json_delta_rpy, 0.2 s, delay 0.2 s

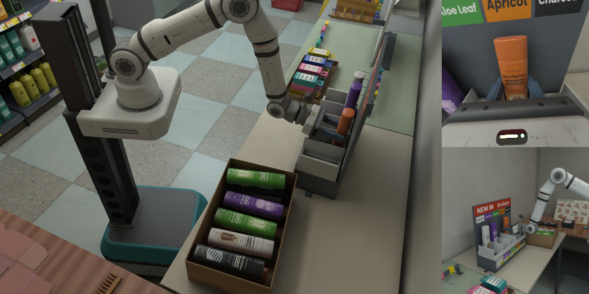R 758 -87 192, 93 -32 -18, -33 -94 0, 48. Base. Camera 456 -936 937, -8 70 -71, 99 11 -1

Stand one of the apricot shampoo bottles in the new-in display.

{"arm": {"position": {"x": 0.5, "y": 0.1, "z": -0.8}, "grip": 0.55}}
